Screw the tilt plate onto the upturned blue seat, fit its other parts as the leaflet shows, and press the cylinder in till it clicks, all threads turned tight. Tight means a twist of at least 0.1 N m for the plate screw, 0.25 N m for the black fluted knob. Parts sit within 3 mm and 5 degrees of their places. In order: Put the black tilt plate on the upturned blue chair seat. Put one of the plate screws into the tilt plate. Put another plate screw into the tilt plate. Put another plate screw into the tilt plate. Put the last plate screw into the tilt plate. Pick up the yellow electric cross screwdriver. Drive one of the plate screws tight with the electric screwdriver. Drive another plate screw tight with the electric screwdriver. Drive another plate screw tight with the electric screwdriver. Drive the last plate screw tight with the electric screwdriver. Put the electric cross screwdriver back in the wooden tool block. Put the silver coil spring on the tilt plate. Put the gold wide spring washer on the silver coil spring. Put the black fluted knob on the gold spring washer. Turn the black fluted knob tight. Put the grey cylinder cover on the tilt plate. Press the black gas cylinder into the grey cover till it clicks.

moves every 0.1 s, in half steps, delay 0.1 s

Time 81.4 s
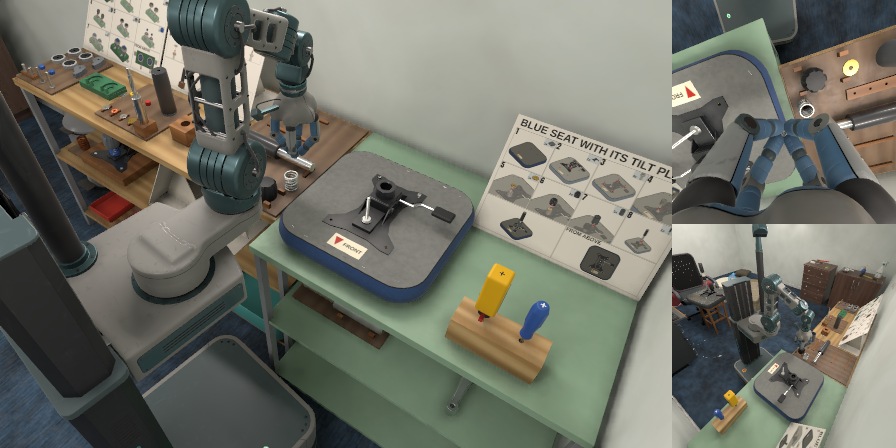C546 R484683485500600501514499599007t500487658i513500657m500513658r487500657e456581431

R598494406498510501500
R599496408500510500500
R599498408499510498500
R599502408499510498500
R599508408498510501500
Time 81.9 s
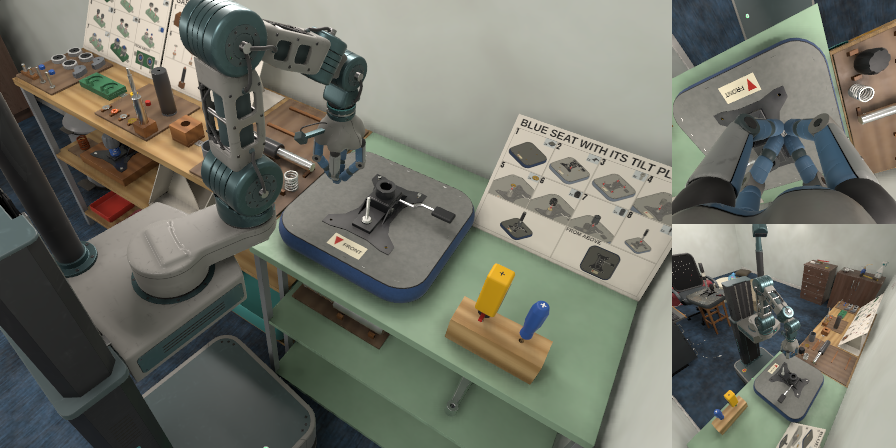C546 R510681461500600501523499597007t500487658i513500657m500513658r487500657e463580418

R596518411498510501500
R589530417499510498500
R573544431499508498500
R556554446499508498500
R536560468499506498500
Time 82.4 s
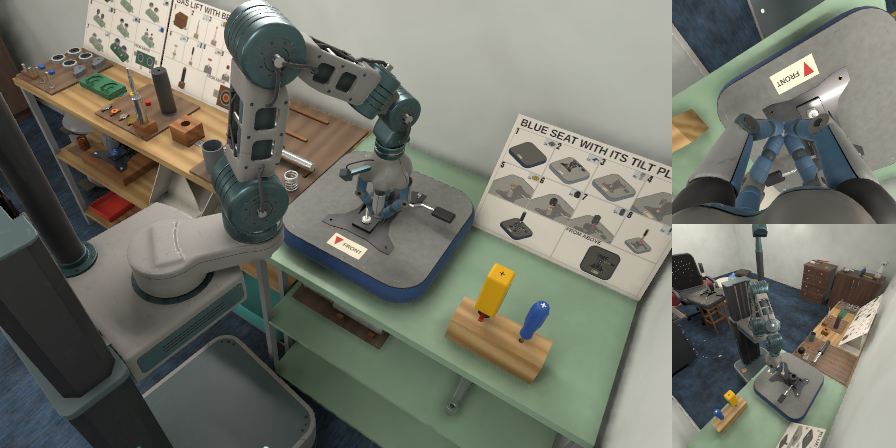C546 R532689439499600500531500595007t500487658i513500657m500513658r487500657e478582414

R516558484499504498500
R503536495
R500512500
hold
hold
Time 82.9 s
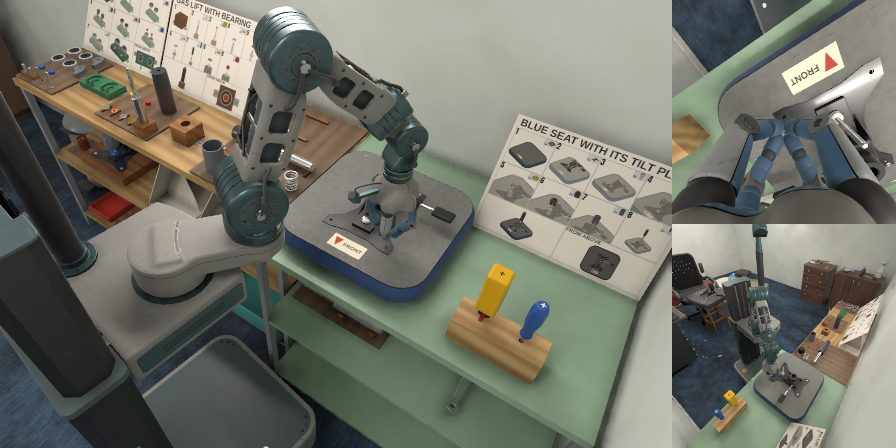C546 R536699436499600500533500594007t500487658i513500657m500513658r487500657e488584415

hold
hold
R501518502
R501536502
R501540502
R500532500
